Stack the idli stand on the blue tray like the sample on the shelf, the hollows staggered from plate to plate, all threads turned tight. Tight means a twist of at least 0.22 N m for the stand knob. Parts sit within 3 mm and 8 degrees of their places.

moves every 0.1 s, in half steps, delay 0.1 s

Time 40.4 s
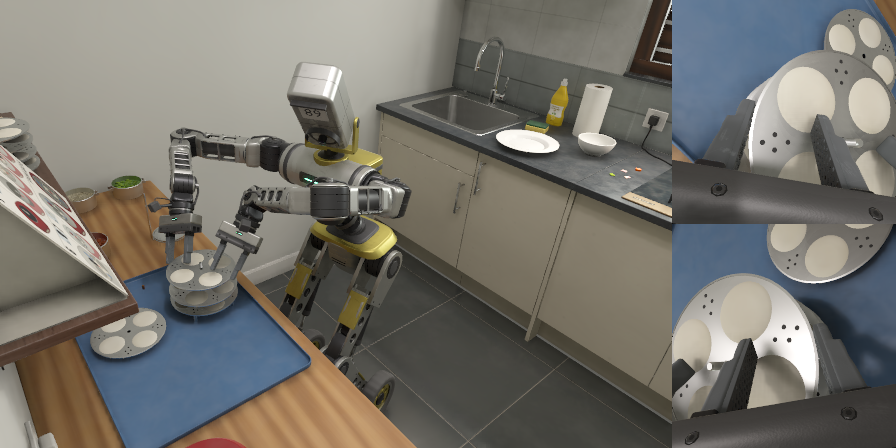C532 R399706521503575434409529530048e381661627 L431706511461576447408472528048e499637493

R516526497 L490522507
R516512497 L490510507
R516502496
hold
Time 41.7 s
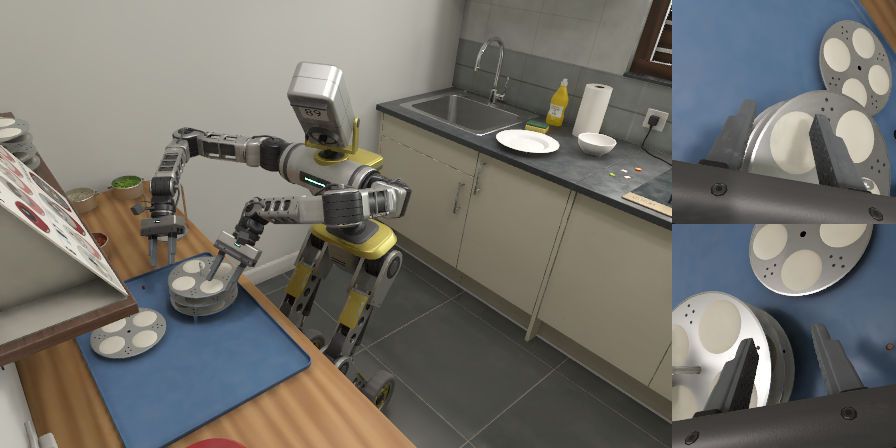C532 R382707522510574434404525513046e381662631 L426706496452573452413469538046e509639485

R418520500496466515500 L431508419494522502500
R418522502496468515500 L423508426495522504500
R419522500496468515500 L414508437495522504500e469528509
R418524502496468517500 L406510449495522504500e452528520
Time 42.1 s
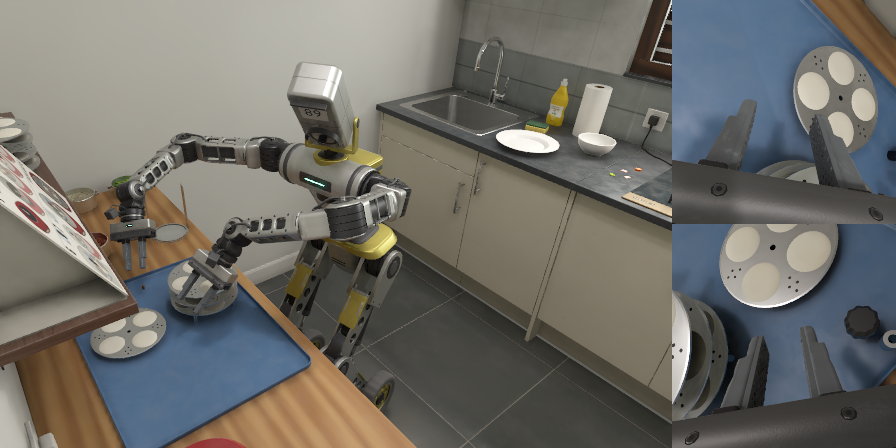C532 R364712523518573435402515489028e380666624 L411707479443571458421468553046e506645485

R423526503496468517500 L401512457495522504500e442540527
R429528502496470515500 L404518463496522502500
R448530500497474512500 L425526473496520502500
R466528502498480510500 L452532485497516503500
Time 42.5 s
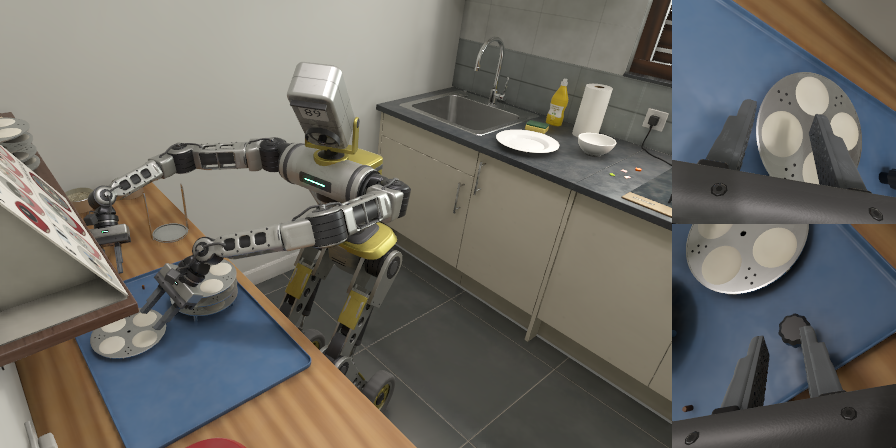C532 R349717523525574437406504466028e380671612 L391710469436569465432469566046e495655491

R483516501499490507500 L476522495
hold
L498500501498500501500
hold
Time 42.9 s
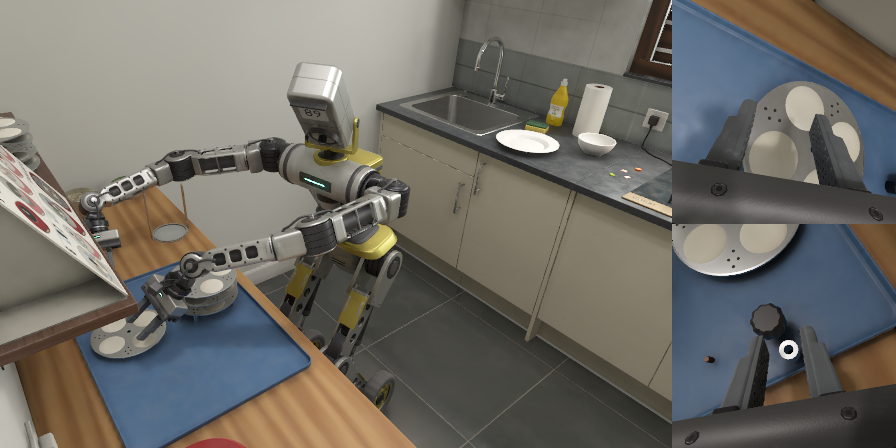C532 R346720523527574439408500460028e381672608 L386714468433567468436469570046e492659493

L499500503
hold
R500502500
R500518500
